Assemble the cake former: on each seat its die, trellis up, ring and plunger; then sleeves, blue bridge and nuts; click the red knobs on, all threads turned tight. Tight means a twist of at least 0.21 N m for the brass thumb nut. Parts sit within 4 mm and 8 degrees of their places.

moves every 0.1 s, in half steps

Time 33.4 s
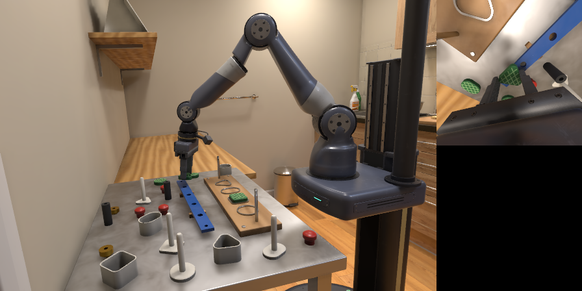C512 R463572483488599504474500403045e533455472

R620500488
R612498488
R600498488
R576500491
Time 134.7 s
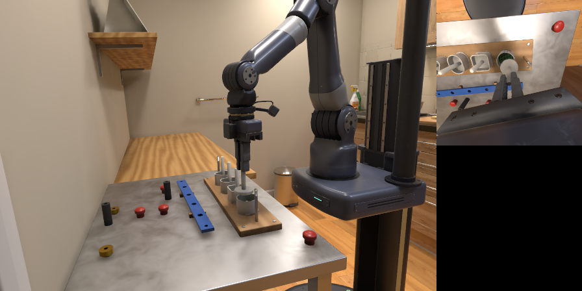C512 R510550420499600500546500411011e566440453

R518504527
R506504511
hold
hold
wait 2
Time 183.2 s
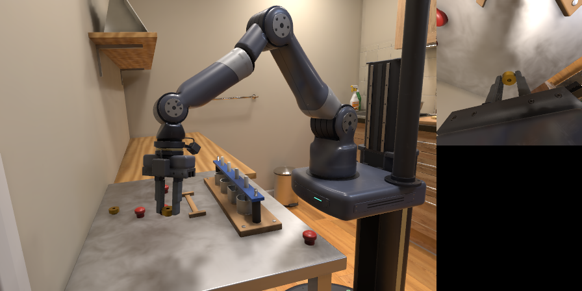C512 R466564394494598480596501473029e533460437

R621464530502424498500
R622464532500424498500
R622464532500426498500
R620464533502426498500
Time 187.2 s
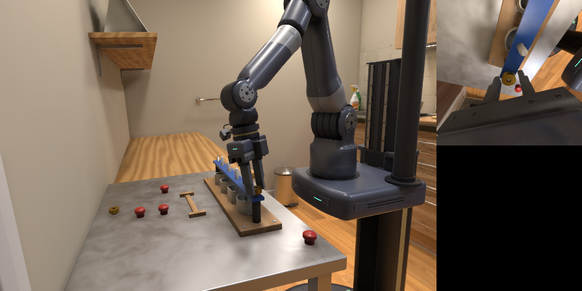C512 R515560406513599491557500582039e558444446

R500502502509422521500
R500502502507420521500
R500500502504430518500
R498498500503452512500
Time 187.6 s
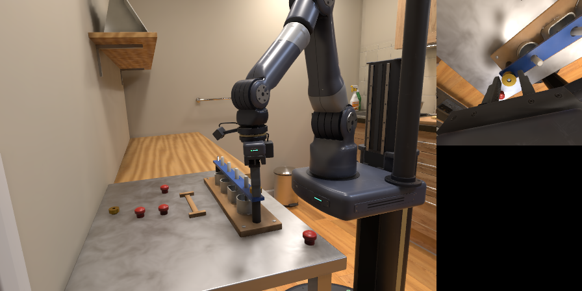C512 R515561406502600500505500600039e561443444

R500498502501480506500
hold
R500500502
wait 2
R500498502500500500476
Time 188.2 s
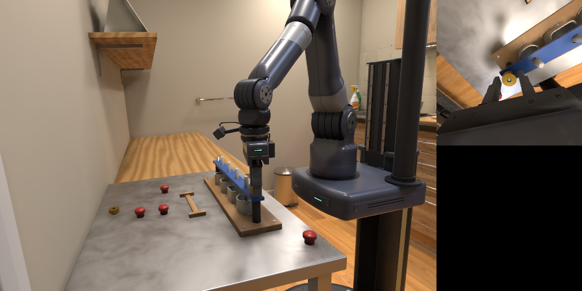C512 R515561406500600500501500600039e562443444

hold
hold
R500500502
R500500502500508500500
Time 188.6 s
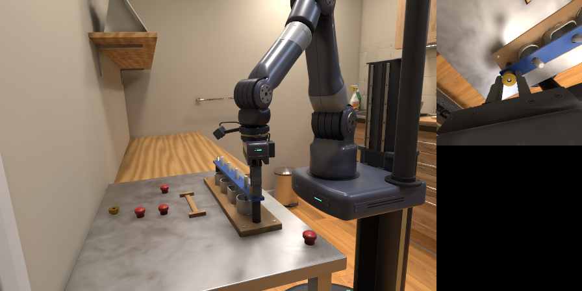C512 R515561406500600500500500600029e562443444

R500500502500546500500
R500500502500586500500
R500500502500606500500
R500500502500610500500
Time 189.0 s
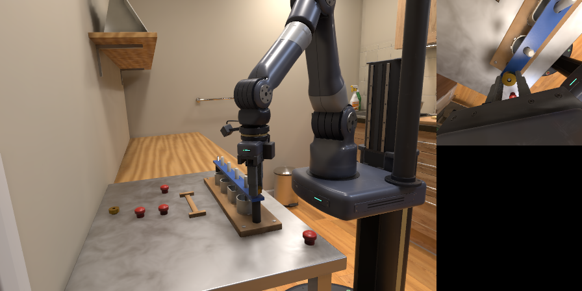C512 R515561406500600500552500585029e562443444

R500500502500608500500
R500500502500608500500
R500500502500610500500
R500500502500612500500
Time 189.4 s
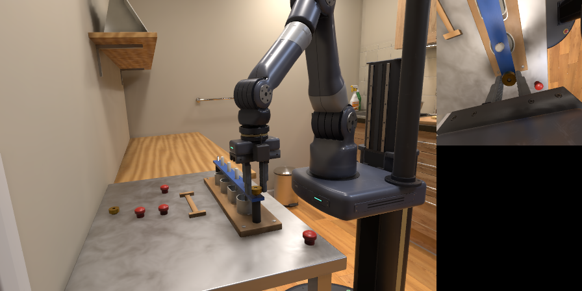C512 R515561406500600500598500520029e562443444

R500500502500610500500
R500500502500608500500
R500500502500610500500
R500500502500610500500
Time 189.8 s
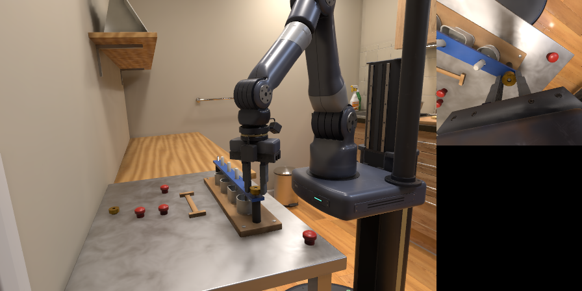C512 R515561406500600500581500441029e562443444

R500500502500610500500
R500500502500608500500
R500500502500610500500
R500500502500610500500
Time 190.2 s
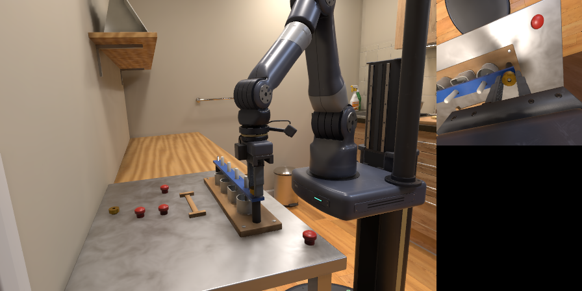C512 R515561406500600500511500401029e561443444

R500500502500610500500
R500500502500610500500
R500500502500608500500
R500500502500608500500
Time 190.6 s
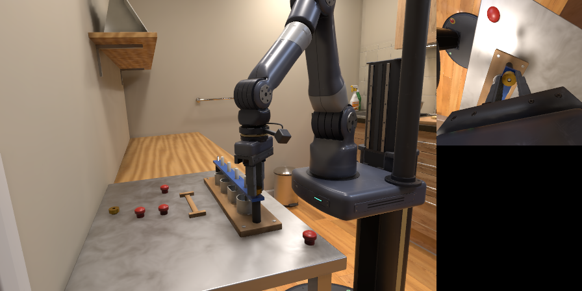C512 R515561406500600500442500419029e561443444

R500500502500608500500
R500500502500610500500
R500500502500612500500
R500500502500610500500
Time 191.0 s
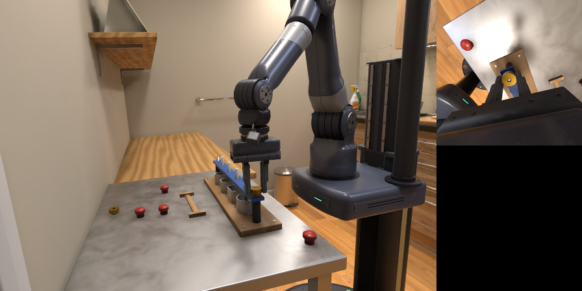C512 R515561406500600500400500497029e561443444

R500500502500610500500
R500500502500602500500
R500500502500566500500
hold
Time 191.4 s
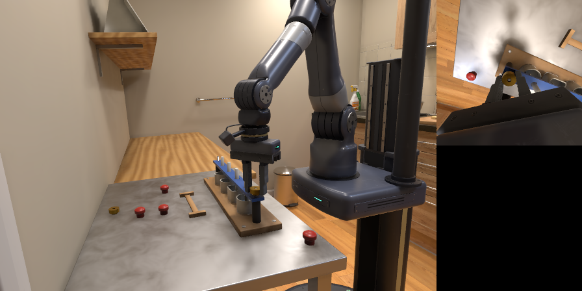C512 R515561406500600500419500559029e561443444

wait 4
R500502502
hold
hold
R500502502500500500510
R500502502500500500508
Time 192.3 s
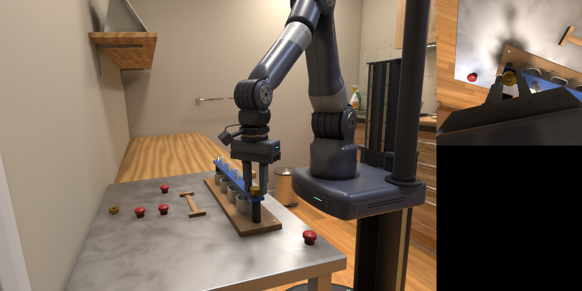C512 R515561406500600500422500562034e561443444

hold
hold
R500498502500474500500
R500498502500430500500
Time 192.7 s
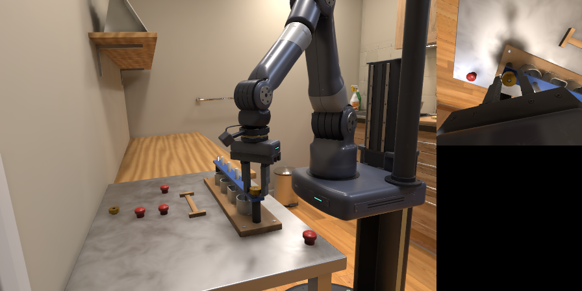C512 R515561406500600500417500556037e561443444

R500498502500400500500
R500498502500388500500
R500500502500386500500
R500500500500388500500
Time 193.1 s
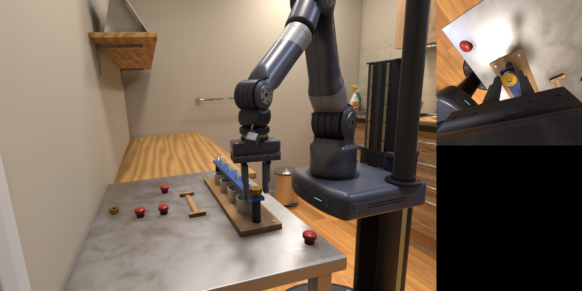C512 R515561406500600500402500480037e561443444

R500500500500386500500
R500498502500388500500
R501498504500388500500
R500498502500390498500
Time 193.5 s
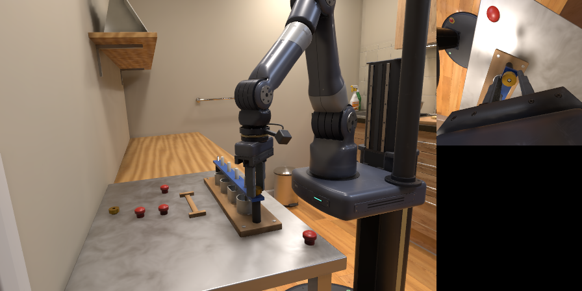C512 R515561406500600500450500413037e562443444

R500500502500386498500
R500500502500388500500
R500500502500388500500
R500498502500388500500
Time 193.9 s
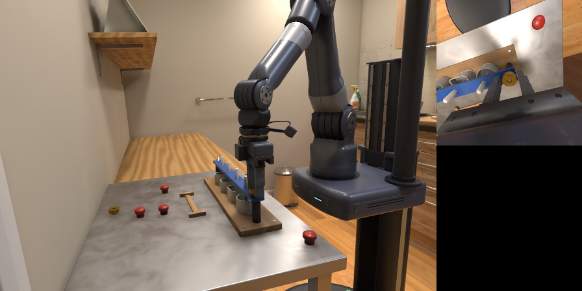C512 R515561406500600500533500406037e561443444

R500498502500388500500
R500500502500388500500
R500500500500388500500
R500500500500390500500
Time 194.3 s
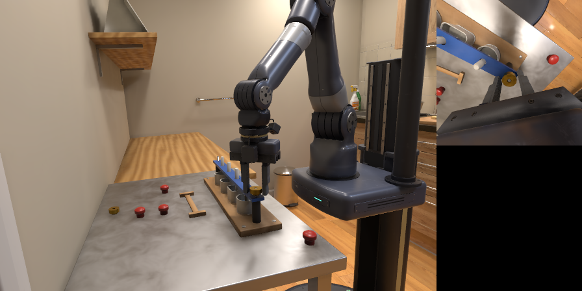C512 R515561406500600500593500463037e561443444

R500498502500388500500
R500498502500386500500
R500500502498388500500
R500500502498388500500
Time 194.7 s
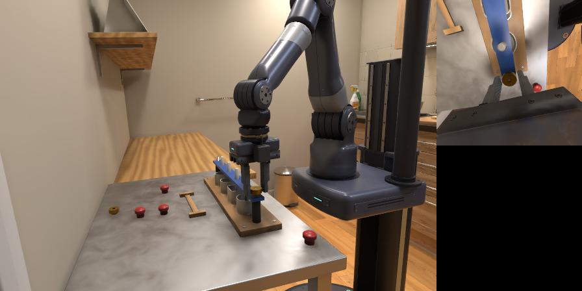C512 R515561406500600500593500536037e561443444

R500498502500388500500
R500498502500388502500
R500500502500412502500
R500500502500458500500
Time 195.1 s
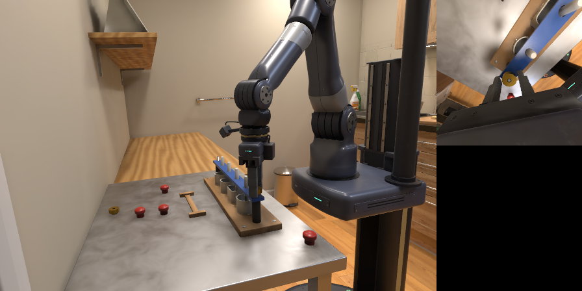C512 R515561406500600500532500595037e561443444

hold
hold
hold
R500498502500500500478
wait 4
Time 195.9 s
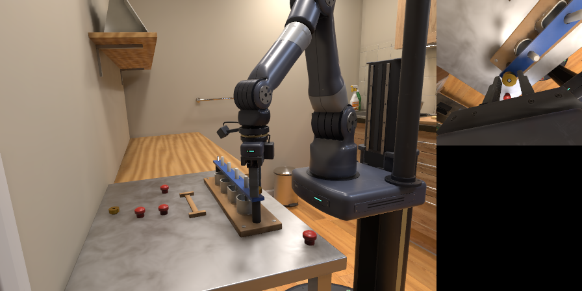C512 R515561406500600500527500596037e561443444

hold
hold
hold
hold
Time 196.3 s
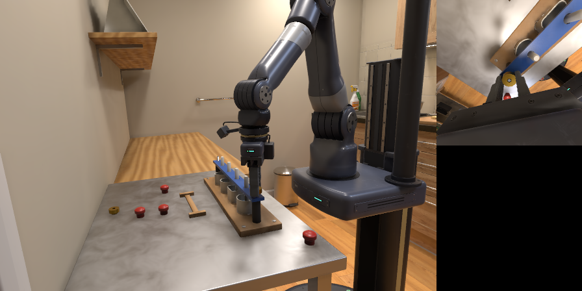C512 R515561406500600500527500596027e561443444

hold
R500500502500526500500
R500500502500572500500
R500500502500602500500
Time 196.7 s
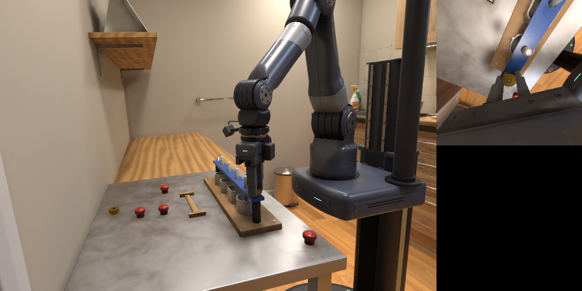C512 R515561406500600500559500581027e561443444

R500500502500610500500
R500500502500614500500
R500500502500612500500
R500500502500614500500
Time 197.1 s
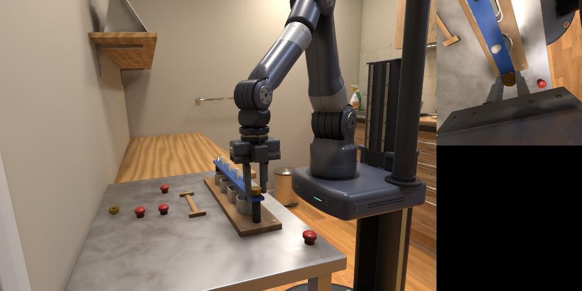C512 R515561406500600500598500520027e561443444

R500500502500612500500
R500500502500612500500
R500500502500614500500
R500500502500612500500
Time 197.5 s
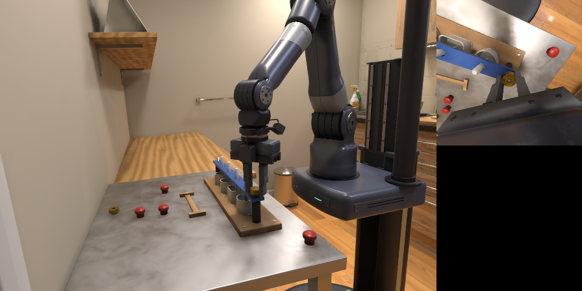C512 R515561406500600500573500432027e561443444

R500500502500614500500
R500500502500614500500
R500500502500614500500
R500500502500612500500
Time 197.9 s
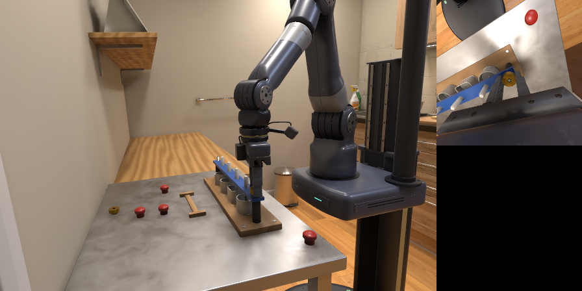C512 R515561406500600500496500400027e561443444

R500500502500614500500
R500500502500614500500
R500500502500614500500
R500500502500614500500
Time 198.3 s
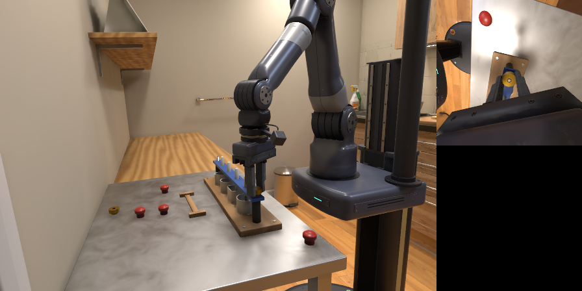C512 R515561406500600500429500429027e561443444

R500500502500614500500
R500500502500612500500
R500500502500612500500
R500500502500612500500
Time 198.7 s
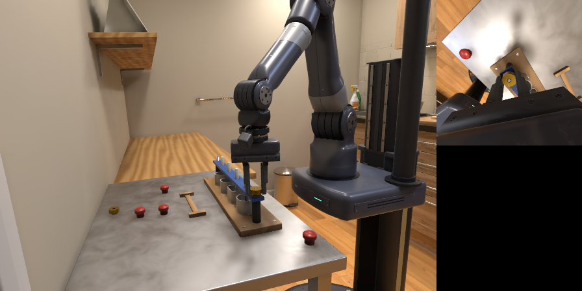C512 R515561406500600500402500517027e561443444

R500500502500614500500
R500500502500586500500
R500500502500542500500
hold
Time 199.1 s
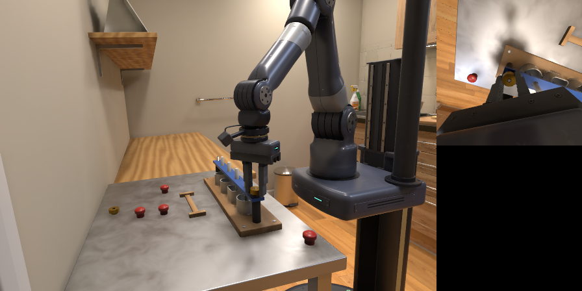C512 R515561406500600500422500563027e561443444

hold
R500500502500500500510
hold
hold
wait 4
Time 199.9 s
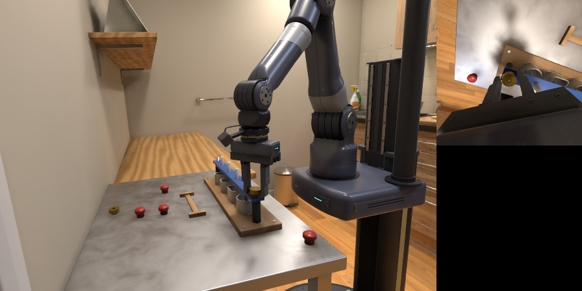C512 R515561406500600500422500563037e561443444

hold
R500498502500492500500
R500498502500452500500
R500500502500412500500
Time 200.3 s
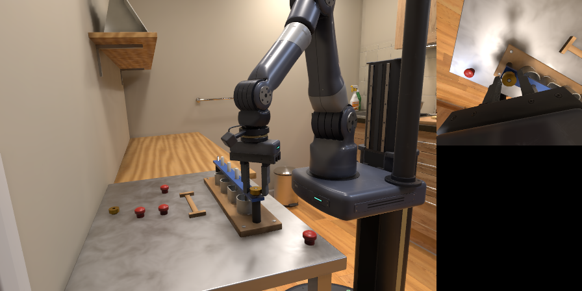C512 R515561406500600500414500551037e561443444

R500500502500392500500
R500500502500388500500
R500498502498388500500
R500498502498386500500
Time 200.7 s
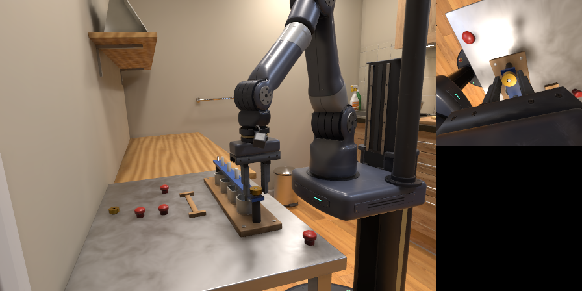C512 R515561406500600500408500461037e561443444

R500498502500386500500
R500500502500388500500
R500500502500388500500
R500500502500388500500
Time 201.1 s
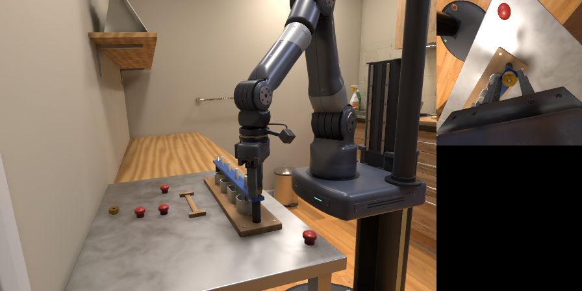C512 R515561406500600500469500405037e561443444

R500498502500388500500
R500498502500388500500
R500498502500390500500
R500500502500390500500
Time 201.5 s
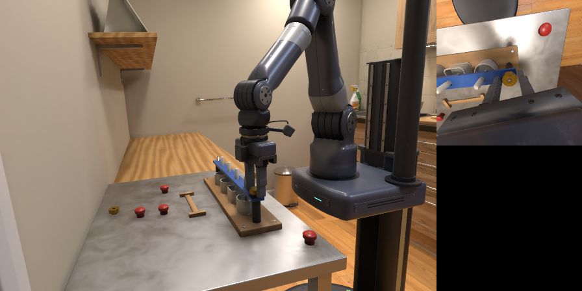C512 R515561406500600500550500413037e561443444

R500500502500388500500
R500500502500388500500
R500498500500388502500
R500498500500386502500
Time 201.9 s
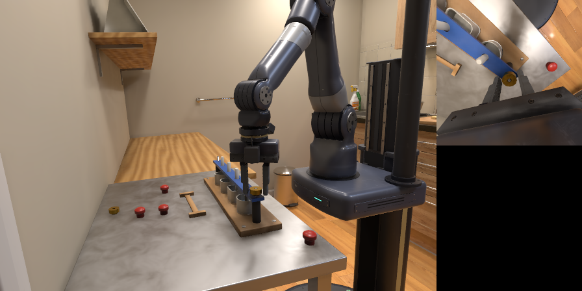C512 R515561406500600500598500481037e561443444

R500500502500388500500
R500500502500390500500
R500500502500388500500
R500498502500386500500
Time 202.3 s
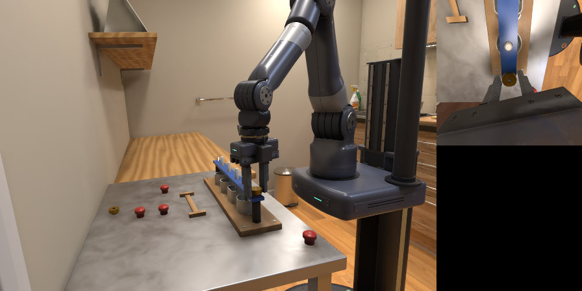C512 R515561406500600500586500551037e561443444

R500498502500386500500
R500498502500388500500
R500500502500388500500
R500500502500394500500
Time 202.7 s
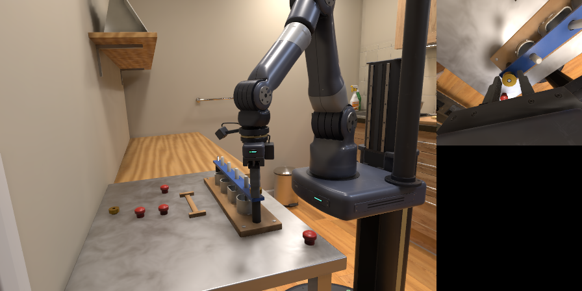C512 R515561406500600500508500600037e561443444

R500500502500434500500
hold
hold
hold
R500498502498500500478
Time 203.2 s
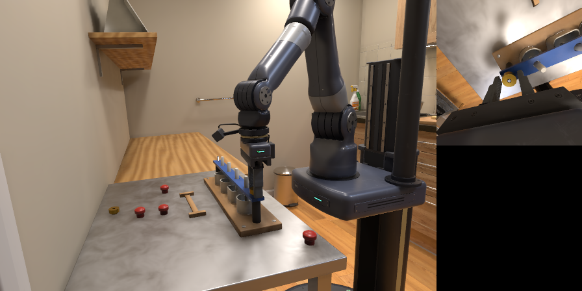C512 R515562406500600500489500599037e561443444

hold
R500498502500500500500
hold
R500500502500526500500
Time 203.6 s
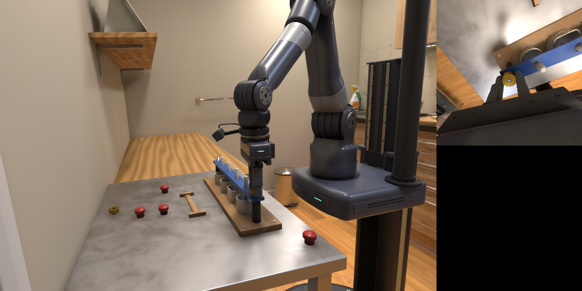C512 R515561406500600500489500599027e561443444

R500500502500570500500
R500500502500600500500
R500500502500612500500
R500500502500610500500
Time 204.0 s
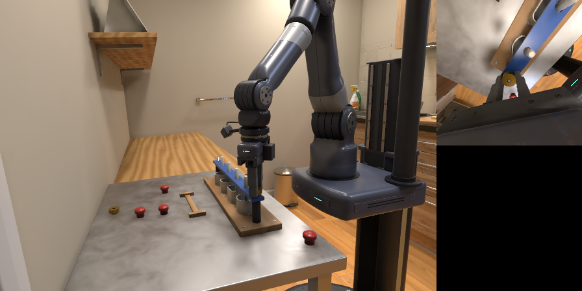C512 R515561406500600500553500585027e561443444

R500500502500612500500
R500500502500612500500
R500500502500614500500
R500500502500612500500
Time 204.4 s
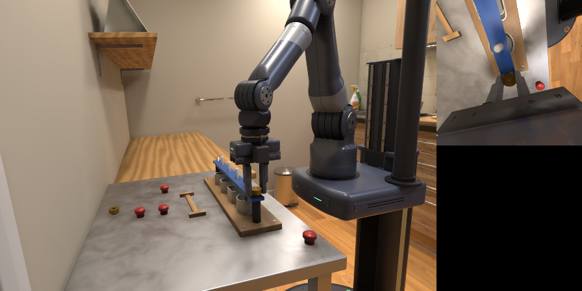C512 R515561406500600500599500517027e561443444

R500500502500612498500
R500500502500612498500
R500500502500610500500
R500500502500614500500
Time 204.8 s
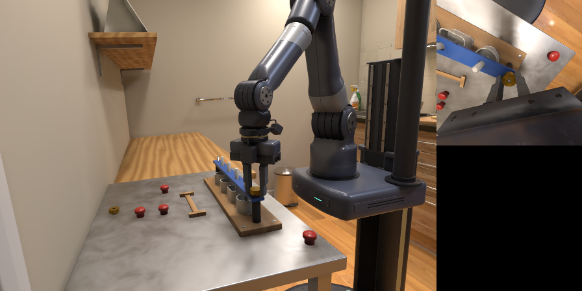C512 R515561406500600500585500447027e561443444

R500500502498614500500
R500500502498610500500
R500500502500612500500
R500500502500612500500
